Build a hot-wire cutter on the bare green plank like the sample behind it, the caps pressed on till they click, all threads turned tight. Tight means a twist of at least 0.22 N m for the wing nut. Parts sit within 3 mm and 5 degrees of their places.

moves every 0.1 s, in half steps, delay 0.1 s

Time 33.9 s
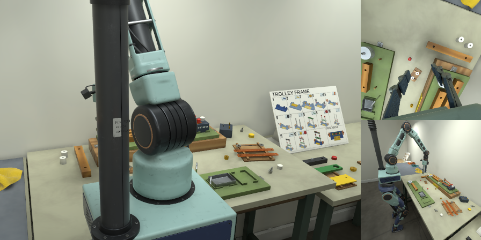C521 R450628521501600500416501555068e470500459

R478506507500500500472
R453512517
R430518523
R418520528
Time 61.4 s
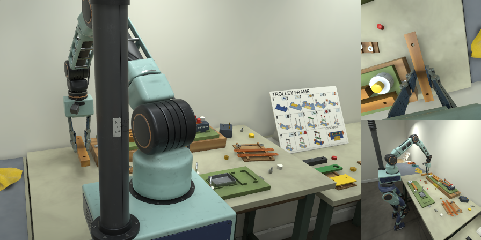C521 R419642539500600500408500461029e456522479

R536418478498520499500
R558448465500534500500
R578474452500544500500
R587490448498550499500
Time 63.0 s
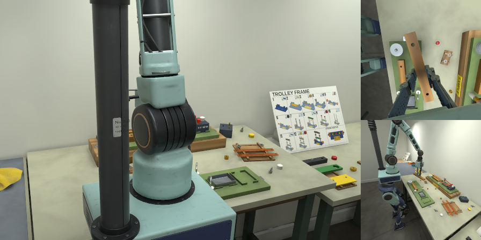C521 R487626497500600500443500582029e488489442

R552544468501530498500
R529562483498516499500
R509570496
R502564501
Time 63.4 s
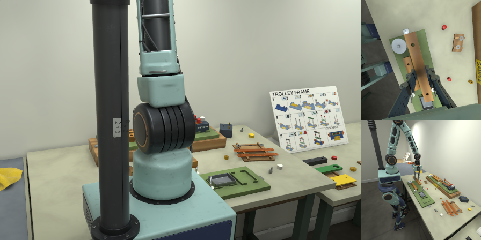C521 R497636492500600499459501591029e489490446

R500550500
R498526499
hold
R500498500
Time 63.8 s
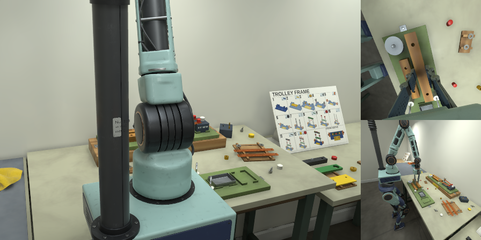C521 R496646492500600499459501591029e487495458

hold
hold
hold
R500508500
R500516500501500498500
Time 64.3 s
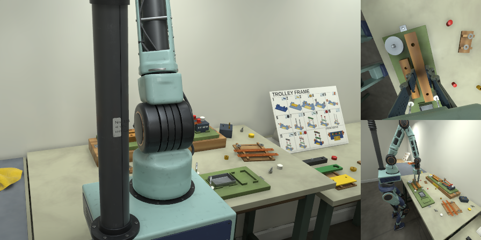C521 R496645492500600499459501591029e487495458

R500520500
R501518498
R500518500
R499518502
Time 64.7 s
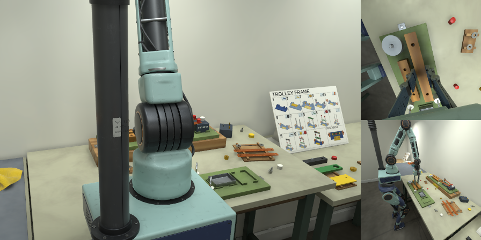C521 R497649492501600500459501591029e486497462

hold
R500502500
R500500500500500500500
R500500500
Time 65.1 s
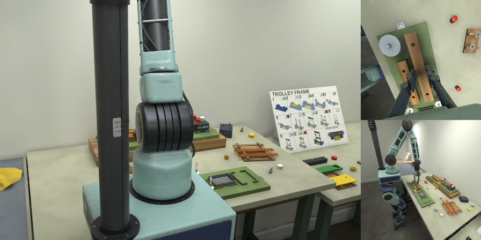C521 R496652492501600500459501591029e487498465

R500500500500500500510
R500500500500500500505
hold
hold
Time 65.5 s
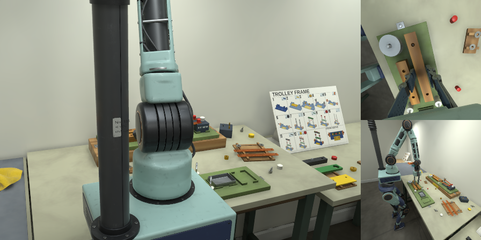C521 R497652492501600500459501591034e487498465

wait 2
R500480500
R500456500
R498432499
R500422500
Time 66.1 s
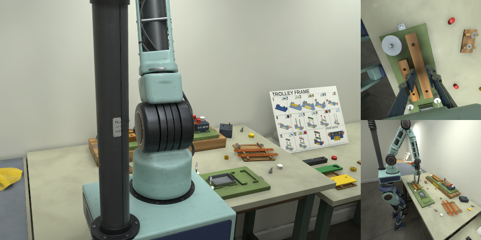C521 R497647492500600500459501591034e486496460

R500436500
R502456501
R500478500
R500494500
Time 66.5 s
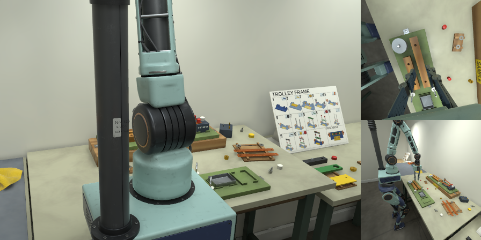C521 R497633492500600500459500591034e488490444

hold
hold
hold
B500498500
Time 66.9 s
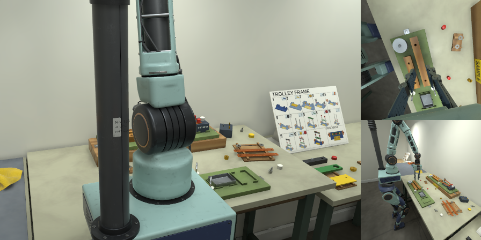C521 R497632492501600499459501591034e489489444

B499496500
B499493500
B499491500
B499488500
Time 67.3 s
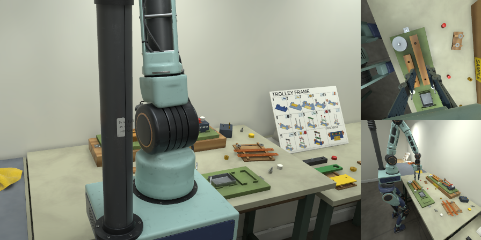C521 R499632492501600499459501591034e490489444

B499485500
B498482500
B498480500
B498478500
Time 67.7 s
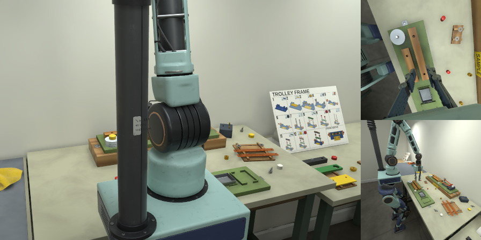C521 R505632495501600499459501591034e496489446

B498476500
B497474500
B497471500
B497469500
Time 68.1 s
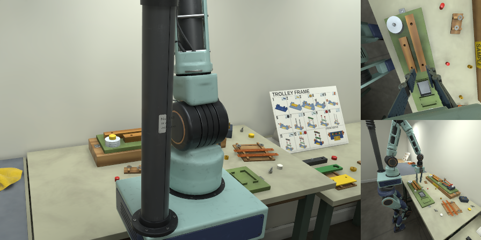C521 R516632498501600499459501591034e506489450

B497468500
B497467500
B497465500
B497464500
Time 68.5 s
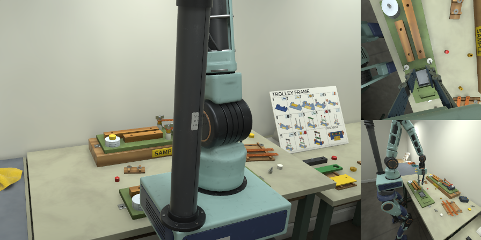C521 R530632503501600499459501591034e520489454

B496463500
B496462500
B496461500
B497461500
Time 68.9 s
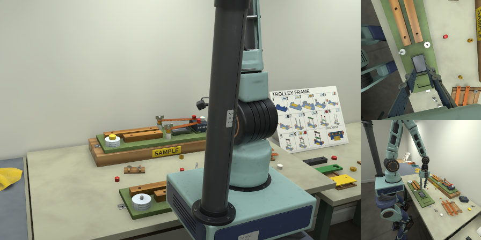C521 R545632508501600499459501591034e535489460

B497462500
B496461500
B496461499
B496461499
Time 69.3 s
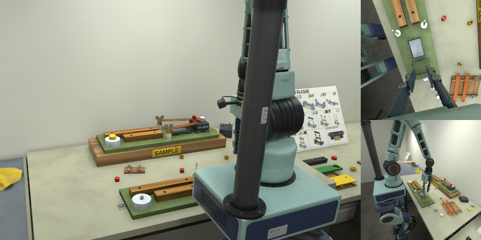C521 R562632514501600499459501591034e552489466

R500500500 B497462500
B497463501
B497464500
B496464500
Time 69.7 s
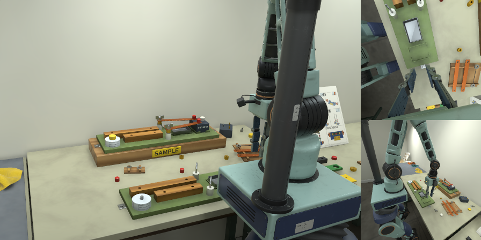C521 R578632520501600499459501591034e568489471

B496466500
B497468500
B497469500
B497471500
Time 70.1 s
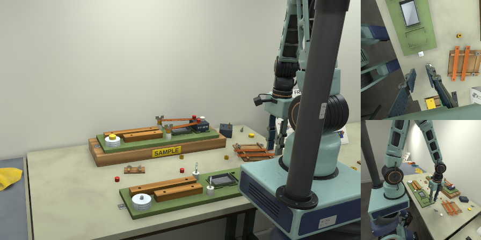C521 R592632525501600499459501591034e582489476

B498473500
B498475500
B498477500
B498480500
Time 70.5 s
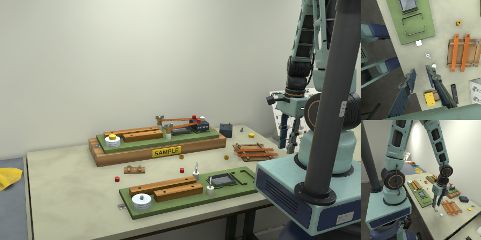C521 R603632529501600499459501591034e594489480

B498483500
B498485500
B499487500
B499490500
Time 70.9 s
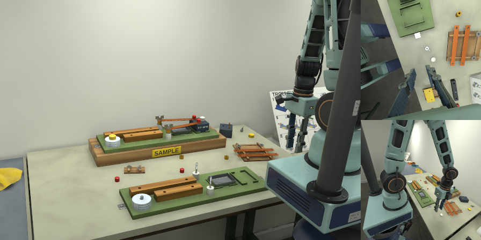C521 R610632531501600499459501591034e601489483

B499492500
B500495500
hold
hold
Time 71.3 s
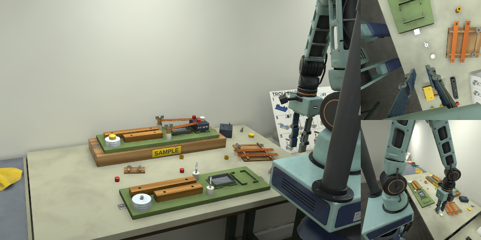C521 R613632532501600499459501591034e605489484

hold
hold
hold
R493502526500498500509
R486506554500496500500
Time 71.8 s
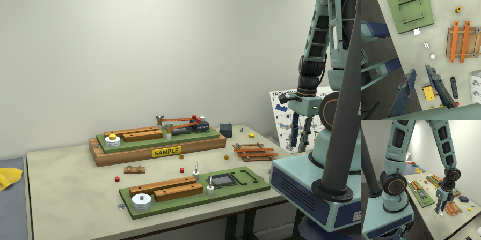C521 R613632532501600499459501591034e605489484

R480510578500492500500
R479510593500492500500
R477510598500492500500
R476512600502492501500
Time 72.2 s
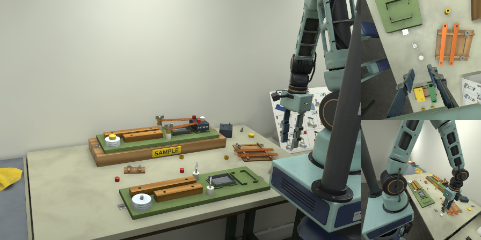C521 R609634548501600499455501589043e599494496

R477512598502492501500
R477510598502490501500
R476510600502490501500
R476510600502492501500
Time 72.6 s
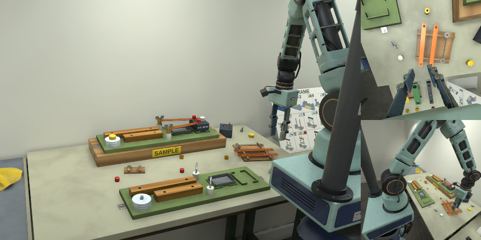C521 R604637570501600499449502586043e594504510

R477512598502492501500
R477512598502492501500
R477512598502492501500
R477512598502492501500
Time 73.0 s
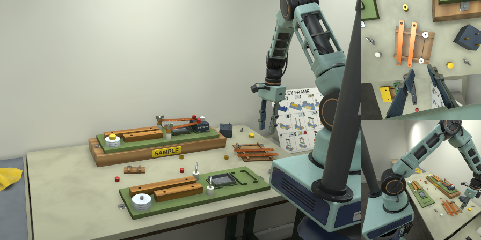C521 R599639592501600498444502583043e591516523

R478514596502492501500
R479518590504492502500
R482528570504494502500
R490534546502496501500
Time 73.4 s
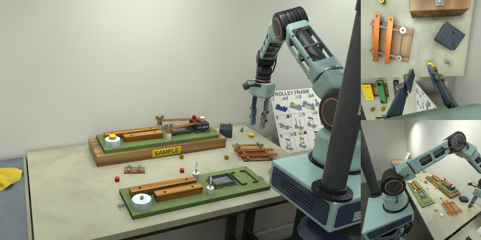C521 R594643612500600498439502579043e591532536

R494524524
hold
hold
hold
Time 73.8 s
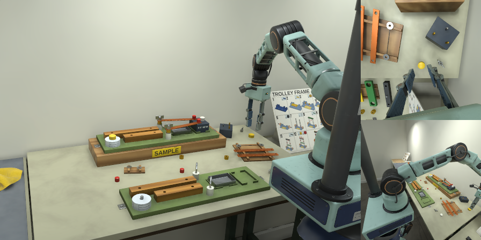C521 R592648619500600498437502578043e592541540

hold
R496520500503500499500
R491540500
R494546499
